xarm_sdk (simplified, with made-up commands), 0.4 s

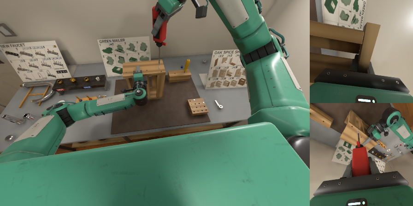R 575 -92 513, 33 37 -87, -75 66 0, 42. L 638 15 277, 100 -1 0, 0 0 100, 18. Base. Head -9 58. Camera 125 -11 705, 52 -8 -85, -15 -99 0
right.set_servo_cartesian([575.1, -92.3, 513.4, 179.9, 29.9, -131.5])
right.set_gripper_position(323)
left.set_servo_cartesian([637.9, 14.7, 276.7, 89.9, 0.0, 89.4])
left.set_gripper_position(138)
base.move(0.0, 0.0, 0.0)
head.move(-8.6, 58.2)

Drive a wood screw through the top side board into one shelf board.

right.set_servo_cartesian([597.5, 17.0, 513.1, 180.0, 30.4, -135.1])
right.set_gripper_position(246)
left.set_servo_cartesian([637.8, 14.4, 277.8, 89.4, 0.3, 89.2])
left.set_gripper_position(0)
